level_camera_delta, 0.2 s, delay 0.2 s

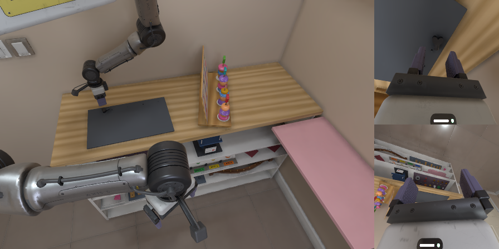R -28 506 182, 0 100 0, -72 0 -69, 94. L -429 748 797, -4 100 -2, -48 0 87, 46. Base. Camera 1679, 1 76 65, 100 -1 0

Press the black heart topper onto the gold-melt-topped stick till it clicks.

R501500500500500500500 L492511499503498495500 B500500500
